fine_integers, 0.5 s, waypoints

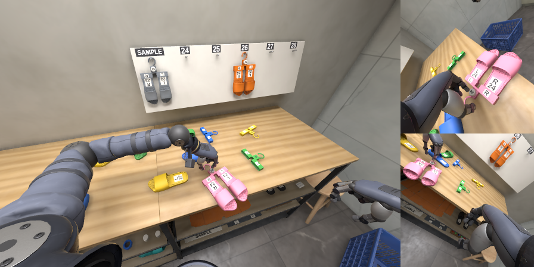R 420 -324 127, 1 2 -100, 82 57 2, 39, tips 15 20 124, 24 73 125, 6 74 125, -10 40 67, -21 39 59. L 477 112 53, 3 2 -100, -53 85 0, 18, tips 15 -23 125, 15 -70 126, 6 -43 76, -10 -40 66, -21 -39 60. Base. Head 19 40. Camera 131 27 542, 73 25 -64, 32 -95 0
41976,-32391,12664,-14498,-27847,-340,3851,1495,2003,12408,2367,7342,12506,621,7366,12507,-1005,4006,6653,-2096,3947,5941,47711,11203,5307,-8539,29906,169,1838,1452,-2338,12506,1546,-7036,12601,635,-4317,7588,-978,-4025,6604,-2131,-3869,5966,0,0,0,3300,6970

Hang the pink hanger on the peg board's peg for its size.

41968,-32386,12635,-14497,-27846,-339,3871,1502,1958,12400,2364,7349,12504,622,7306,12485,-1025,3995,6619,-2092,3961,5878,47695,11225,5287,-8534,29888,190,9600,1549,1237,12342,2328,-10583,12388,650,-10318,12497,-986,-4048,6539,-2106,-3872,5970,2,0,-2,3320,6970
